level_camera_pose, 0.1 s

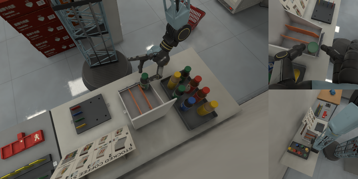R 34 680 367, -50 78 -37, -62 -3 78, 50, tips 0 -38 175, 30 122 160, 0 36 178, -30 121 160. Base. Camera 902, -4 93 38, 100 4 0
R508670342450578463438497578050t500500500i500500500m500500500r500500500 B500500500

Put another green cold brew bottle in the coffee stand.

R510664342451578461435497576052t500499500i500503497m500501500r500504496
